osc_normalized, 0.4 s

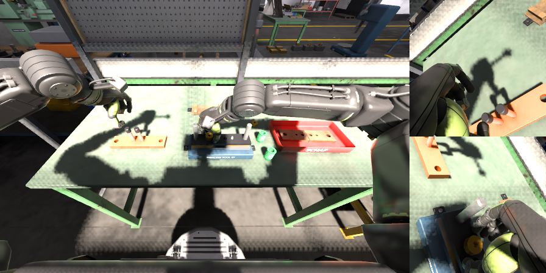R 433 -16 78, 1 0 -100, 77 64 0, 41, tips 15 19 124, 21 74 125, 4 75 125, -12 75 121, -27 78 109. L 459 269 131, 0 0 -100, -100 -2 0, 31, tips 16 -16 107, 16 -79 108, 6 -43 74, -10 -41 66, -22 -39 60. Base. Head 0 48. Camera 101 1 440, 67 0 -74, 0 -100 0

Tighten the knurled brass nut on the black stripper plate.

[-0.001, 0.002, -0.001, 0.004, 0.000, 0.006, 0.36, -0.002, 0.032, 0.000, 0.000, -0.030, 0.000, -0.001, -0.029, -0.001, 0.000, -0.029, 0.000, 0.000, -0.038, 0.000, 0.001, 0.002, -0.001, 0.000, 0.000, 0.000, 0.36, 0.000, 0.000, 0.000, 0.000, 0.000, 0.000, 0.000, 0.000, 0.000, 0.000, 0.000, 0.000, 0.000, 0.000, 0.000, 0.000, 0.000, 0.000, 0.000, 0.000]
